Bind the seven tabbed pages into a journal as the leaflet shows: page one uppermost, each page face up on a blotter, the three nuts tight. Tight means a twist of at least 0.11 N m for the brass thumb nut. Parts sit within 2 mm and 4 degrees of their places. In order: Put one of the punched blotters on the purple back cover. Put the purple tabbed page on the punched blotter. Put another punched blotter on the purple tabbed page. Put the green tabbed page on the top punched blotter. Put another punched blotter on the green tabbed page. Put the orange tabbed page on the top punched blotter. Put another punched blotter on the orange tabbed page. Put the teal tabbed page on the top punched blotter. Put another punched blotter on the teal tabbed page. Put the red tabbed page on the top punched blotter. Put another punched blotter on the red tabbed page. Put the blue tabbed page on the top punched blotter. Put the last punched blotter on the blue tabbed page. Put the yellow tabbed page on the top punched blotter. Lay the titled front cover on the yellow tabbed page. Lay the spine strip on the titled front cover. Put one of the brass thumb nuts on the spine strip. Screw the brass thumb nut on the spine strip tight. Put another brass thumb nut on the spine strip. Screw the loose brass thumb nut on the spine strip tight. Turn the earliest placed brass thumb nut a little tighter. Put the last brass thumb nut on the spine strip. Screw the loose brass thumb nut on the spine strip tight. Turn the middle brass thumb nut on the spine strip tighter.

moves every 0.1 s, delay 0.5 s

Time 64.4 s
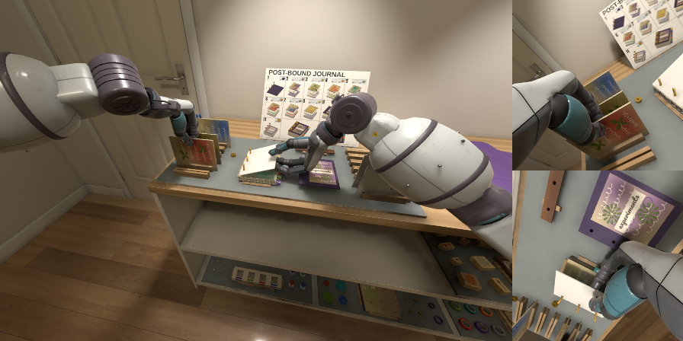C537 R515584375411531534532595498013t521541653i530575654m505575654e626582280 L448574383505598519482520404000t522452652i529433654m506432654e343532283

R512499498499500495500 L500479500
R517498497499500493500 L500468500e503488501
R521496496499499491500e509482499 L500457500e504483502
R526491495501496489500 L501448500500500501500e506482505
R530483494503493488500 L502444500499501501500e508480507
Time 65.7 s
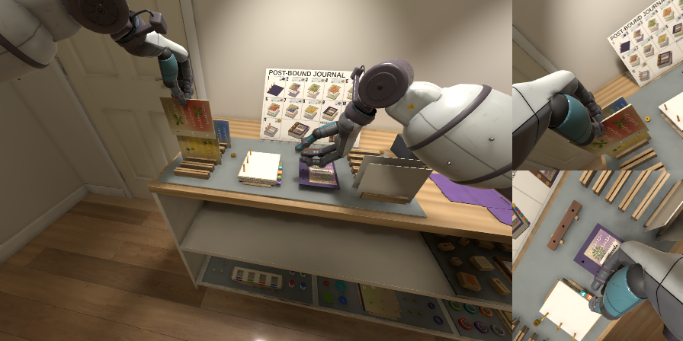C537 R537575371419554524558581511013t521541653i530575655m505575654e636565276 L451540383500599516476515404000t521452652i530433654m506433654e350519288

R551490488513474480500 L546509499485521522500
R551492487513474480500 L545512498485521522500
R549496487513474481500 L544516498485522522500e571490529
R549503487513474481500 L543523497486521522500e571494525
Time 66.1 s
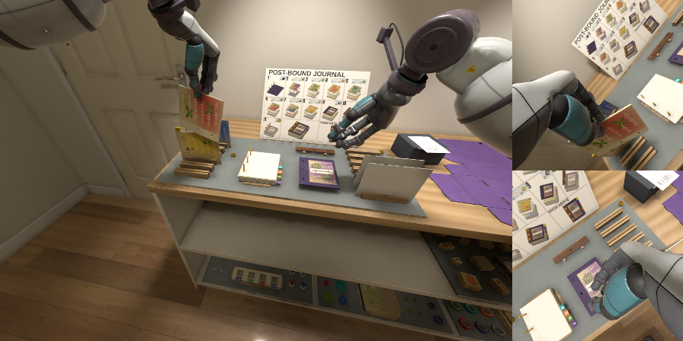C537 R557561366431572509567559544013t521541653i530575655m505575654e644554269 L465538383477597501452490413000t521452652i530433654m506433654e367508304

R547510487513476482500 L543532496486520521500e572502523
R542514488511478484500 L542541496486520521500e570511520
R533515491509483488500 L540548497486520521500e570517517
R522513494506489492500 L539552497487520520500e572515512
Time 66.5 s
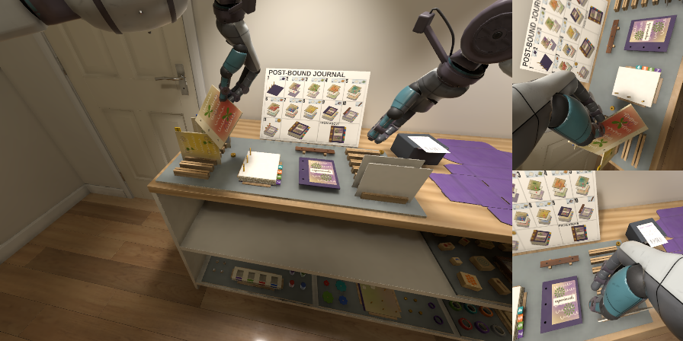C537 R579557361452588501557530577013t521541653i530575655m505575654e653549255 L483542381446584493437455437000t521452652i530433654m506433654e395501319

R512508496504494495500 L536550496488518518500e569511506
R505503498 L532544496490516516500e560516503
L524532497492512512500e546516501
R499500500 L516524497494509508500
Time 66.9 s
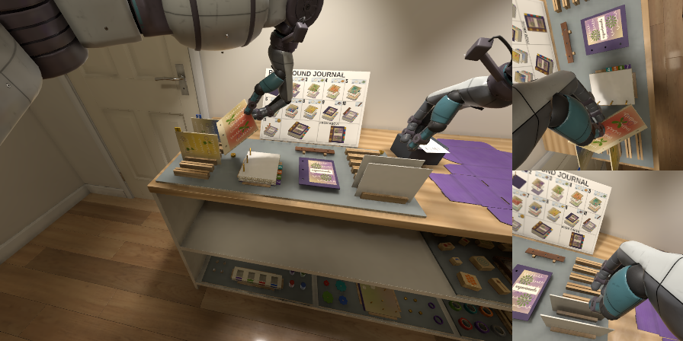C537 R600560356477597505530502595013t521541653i530575655m505575654e662550236 L499553380422562498441425469000t521452652i530433654m506433654e424501329

L508513499497505505500
hold
hold
L500499500
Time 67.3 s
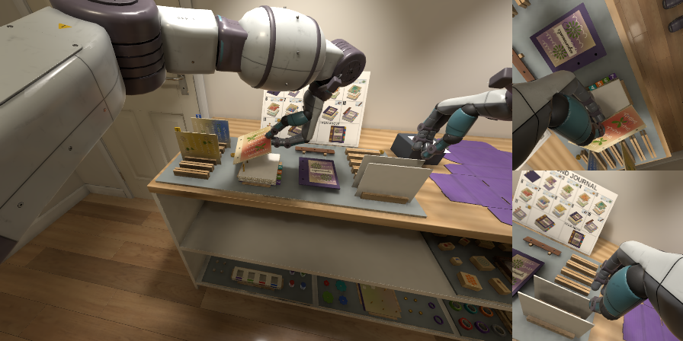C537 R607564354484598509519494598013t521541653i530575655m505575654e664550228 L514573379409540511460408498000t521452652i530433654m506433654e452508333

L501500500i500506498m500505498
R498501501 L501502500501501501500
R495502501 L502506499502503502500
R490503502500499500500 L502508499502504503500
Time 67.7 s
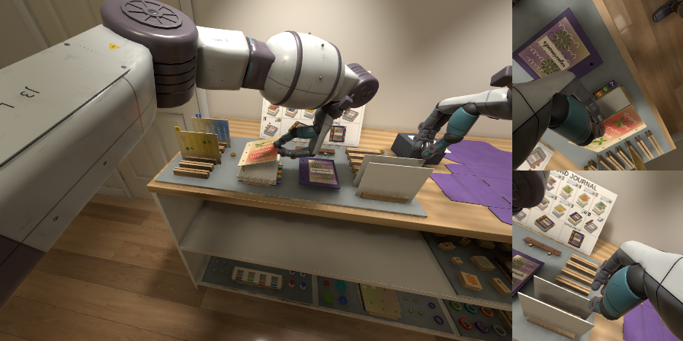C537 R607564354484598509519494598013t521541653i530575655m505575654e664550228 L519579379407532517468405506000t521452652i530433654m506433654e462512333

R484505503e498500507 L501508499
R481508504 L500506500
R482510503 L500505501
R487512502 L500504501
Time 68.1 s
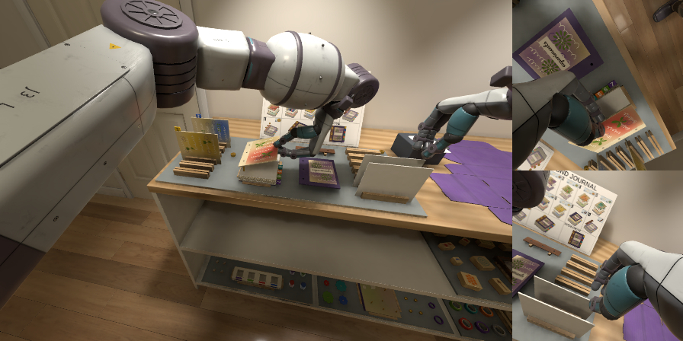C537 R606564354484598509519494598013t521541653i530575655m505575654e664550228 L519579379407532517469405506000t521452652i530433654m505433654e462512333

R493512501 L501503501
R497512500 L501502500
R499511500 L500502498
R500509500 L500503498
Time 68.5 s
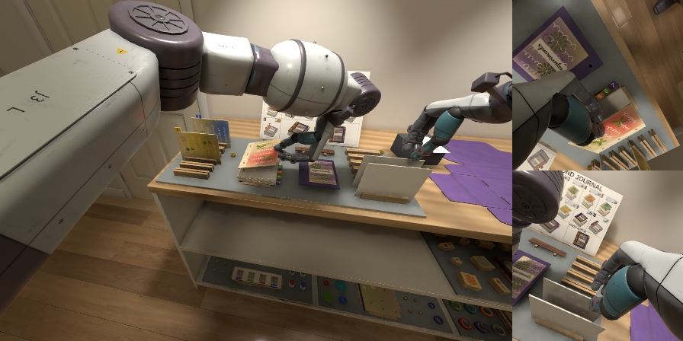C537 R600566355484598509518494598013t521541653i530575655m505575654e663551231 L519582379407529521471404505000t521452652i530433654m505433654e463513333

R500506500 L500505500
R500503500 L500504501
hold
hold
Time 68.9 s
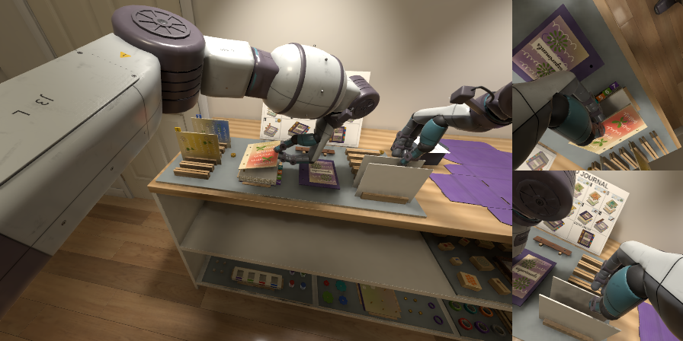C537 R597571356484598509518494598013t521541653i530575655m505575654e662553233 L519584379407529521471404505000t522452652i530433654m505433654e464514333

R500500500
hold
Rt500504500i500496500m500497500 Lt500495499i500503499m500502499
Rt500505500i500495500m500496500 Lt499500500i500501500m500501500
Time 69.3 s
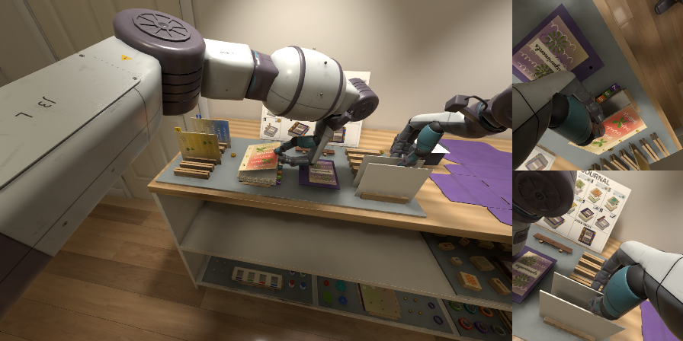C537 R597574356484598509518494598013t521541653i530575655m505575654e662554232 L519585379407529521471404505000t521452652i530433654m505433654e463515333

Rt500505500i500495500m500496500 Lt500501500i500499500m500499500
Rt500505500i500494500m500495500 Li500499500
Rt500504500i500494500m500495500 Lt500500499i500498500m500499500
Rt500504500m500495500 Lt500501500m500499500
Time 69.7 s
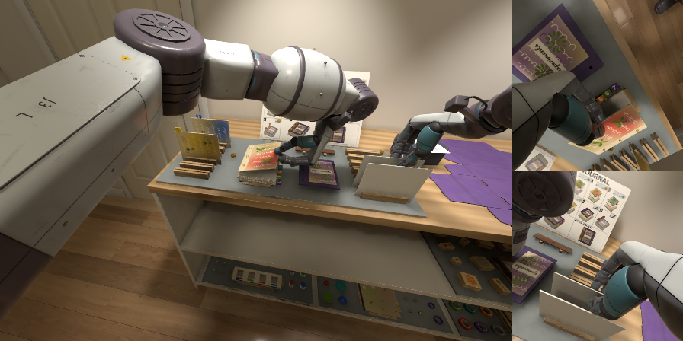C537 R597574356484598509518494598013t521541653i530575655m505575654e663554232 L519585379407529521471404505000t521452652i530433654m505433654e463515333

Rt500501499i500498499m501500500 Lt500504500i500496500m500495500
Rt501506498i500496498m501500499
Rt501511496i499493497m501499498 Lt500502500m500497500
Rt501514495i499491496m500497498 Lt500499500
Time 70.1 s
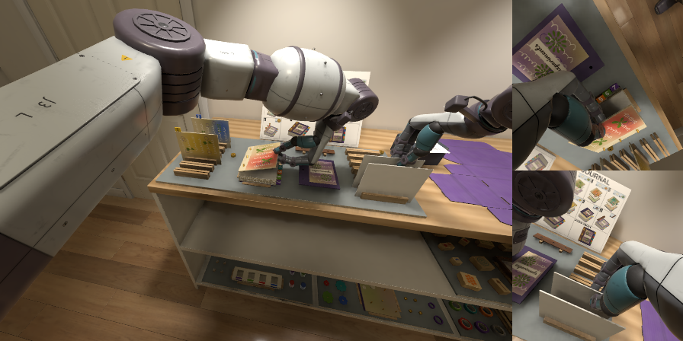C537 R597574356484598509518494598003t521547653i530569655m505571654e662554232 L519585379407529521471404505002t521454653i530432654m505432655e463515333

R500498500t501512496i499491497 L502500500m500501500
R500495500 L504500499500500499500
R500487500 L507500498499500497500
R500477500 L511499498499500495500
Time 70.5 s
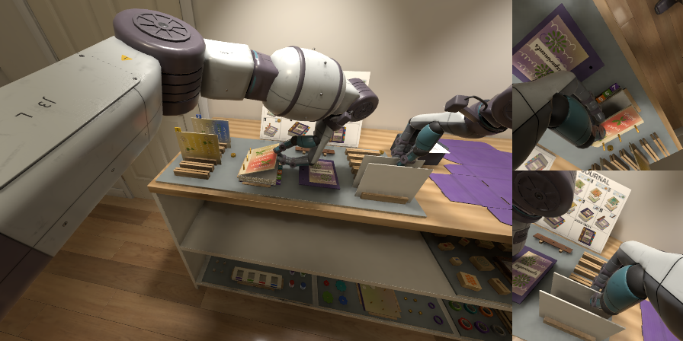C537 R597574356484598509518494598000t521548653i530567655m506568654e662554232 L519585379407529521471404505008t521457653i530428654m505428655e463515333

R500465500 L514498498499500493500
R500454500 L517496498499499492500
R499446500499500501500e495481518 L513491500500498491500
R497443501498501501500e493478523 L506484503502496490500t500501500i500499500m500498500
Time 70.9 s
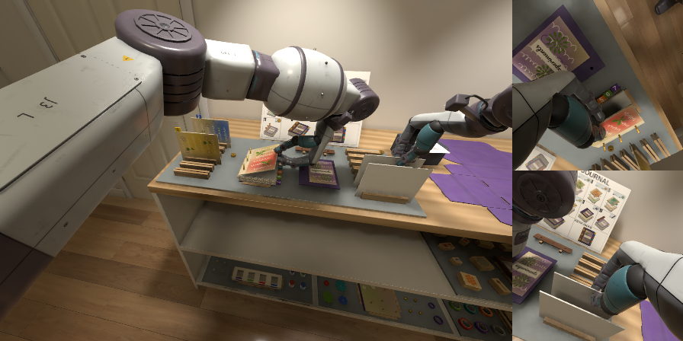C537 R597573356484598509518494598000t521549653i529567655m506568653e662554232 L520585379407530521471405505008t521456653i530427654m505428655e464515333

R491448503497504504500e491480526 L494475508504492488500t500502500e476484500
R482460505495508508500 L482467514506488487500e464480499
R473477508491513512500 L471463520508484485500i499499500e454479499
R464494511488518516500 L463465524509481484500e445482497
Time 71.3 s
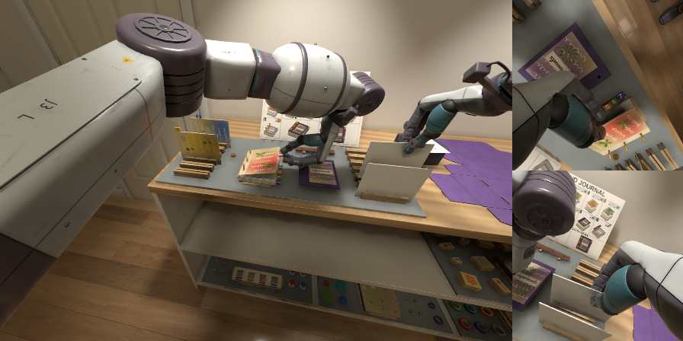C537 R597560356484598509518494598000t521549653i529566655m506568653e662550236 L526585378410539520462408507008t521456653i530427654m505428655e464516333

R457506513486521520500 L457471527511479483500e439488496
R455515513485522521500 L454478529512478481500t500501501m501499500e434494494
R454520513485522522500 L452482529512477480500e432498491
R454526512485523522500 L450484529512476480500e434500488
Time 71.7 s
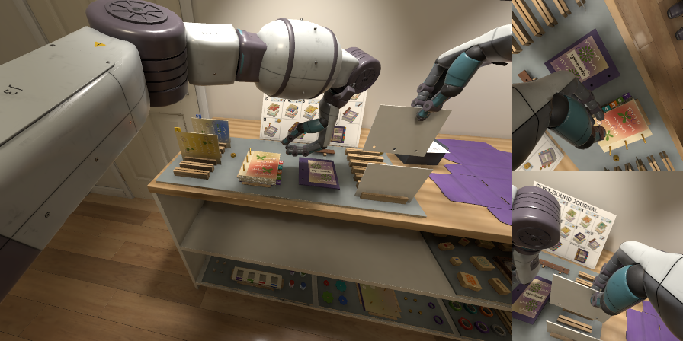C537 R593539357477597506524499597000t521549653i529566655m506568653e658542246 L525576381415552513448415497011t521457653i530427654m505426655e456511333

R454532511484523522500 L449486529512475480500e436502485
R453537511484523522500 L450486529513476480500
R453541511485523522500 L450488529513476480500
R452542511485523522500 L449491529513476480500e443513479
